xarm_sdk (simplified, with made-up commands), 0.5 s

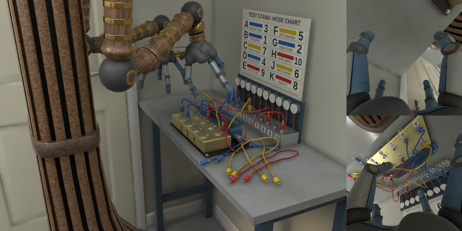R 436 -8 1059, 21 0 -98, 96 17 21, 114, tips 0 -57 187, 146 0 158, 0 77 185, -141 0 162. L 402 366 967, 0 0 -100, -19 -98 0, 195, tips 0 109 179, 110 0 179, 0 -109 179, -110 0 179. Camera -202 -1204 1485, 35 86 -38, 92 -39 -3
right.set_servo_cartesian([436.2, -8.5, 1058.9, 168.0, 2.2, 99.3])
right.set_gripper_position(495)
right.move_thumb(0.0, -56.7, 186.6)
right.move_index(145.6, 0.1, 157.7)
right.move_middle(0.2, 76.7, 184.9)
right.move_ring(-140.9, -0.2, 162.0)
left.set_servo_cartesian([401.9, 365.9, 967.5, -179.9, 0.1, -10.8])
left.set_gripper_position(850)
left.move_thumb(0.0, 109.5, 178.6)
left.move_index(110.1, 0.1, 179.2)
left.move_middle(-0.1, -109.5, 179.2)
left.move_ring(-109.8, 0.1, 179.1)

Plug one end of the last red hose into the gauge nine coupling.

right.set_gripper_position(297)
right.move_thumb(0.0, -34.6, 178.7)
right.move_index(145.9, 0.2, 157.4)
right.move_middle(0.2, 51.4, 186.6)
right.move_ring(-145.9, -0.2, 157.1)
left.set_servo_cartesian([402.0, 365.9, 967.4, -180.0, 0.1, -10.7])
left.move_thumb(0.0, 110.2, 178.6)
left.move_index(109.9, 0.1, 179.3)
left.move_middle(-0.1, -109.9, 179.0)
left.move_ring(-110.3, 0.1, 178.6)
